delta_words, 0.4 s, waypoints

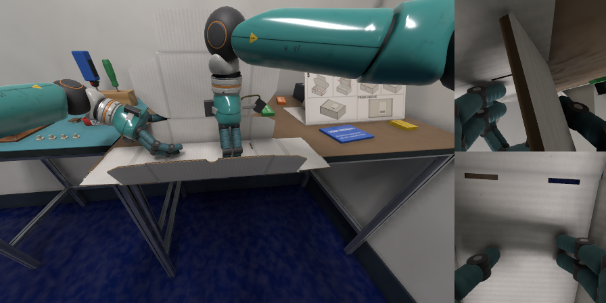R -1 221 311, 0 100 -1, 21 -1 -98, 61, tips 0 -42 146, 12 36 147, -12 36 147. L -134 208 360, 86 49 10, 4 -27 96, 53, tips 0 36 145, 12 -34 146, -12 -34 147. Base. Head -6 35. Camera 1041, 0 57 82, 100 0 0

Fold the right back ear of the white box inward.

R right 6 up 54 away 3 tipaway 1 close 17t500508500i500491500m500490500 L left 1 down 13 near 1 tipleft 1 close 15t500491499i500498502m500500500 B500500500
